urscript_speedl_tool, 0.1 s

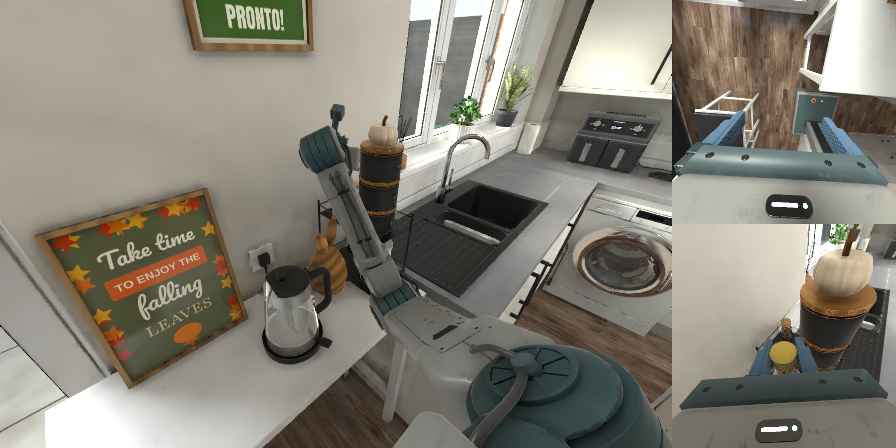R 16 243 695, 19 42 89, 98 0 -21, 31. L -547 350 -53, 0 100 0, 74 0 68, 110. Camera 1599, 0 52 85, 100 0 0

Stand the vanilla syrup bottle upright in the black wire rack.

speedl(in_tool([0.052, -0.093, 0.121, -0.42, -0.01, 0.18]), a=5) # right
rq_move(253) # right
speedl(in_tool([0.004, -0.004, 0.002, 0.00, 0.00, 0.00]), a=5) # left
rq_move(0) # left
